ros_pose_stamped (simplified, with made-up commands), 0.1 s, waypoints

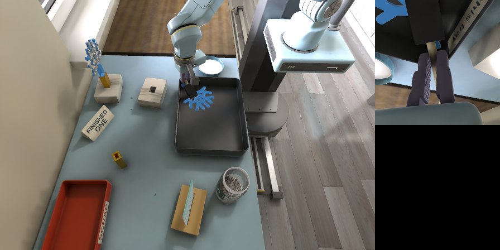R 342 -513 64, -3 -1 -100, 57 -82 0, 9. Base. Camera 865 -498 614, -51 0 -86, -2 100 1
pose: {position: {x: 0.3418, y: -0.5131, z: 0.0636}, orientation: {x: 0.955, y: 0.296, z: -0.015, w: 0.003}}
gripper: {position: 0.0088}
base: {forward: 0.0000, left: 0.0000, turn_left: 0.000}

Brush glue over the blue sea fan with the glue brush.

pose: {position: {x: 0.3378, y: -0.5172, z: 0.0636}, orientation: {x: 0.955, y: 0.296, z: -0.017, w: 0.004}}
gripper: {position: 0.0000}
